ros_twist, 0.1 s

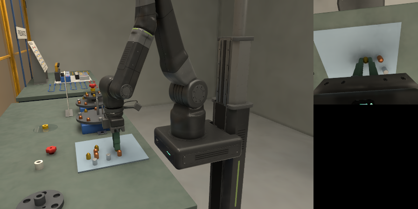R 367 23 28, 0 0 -100, 0 100 0, 14. Base. Camera 503 847 417, -33 -90 -27, -94 34 -2

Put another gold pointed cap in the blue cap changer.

twist: {linear: {x: 0.000, y: -0.008, z: 0.063}, angular: {x: -0.01, y: 0.02, z: 0.00}}
gripper: {position: 0.009}
cmd_vel: {linear: {x: 0.000, y: 0.000}, angular: {z: 0.00}}
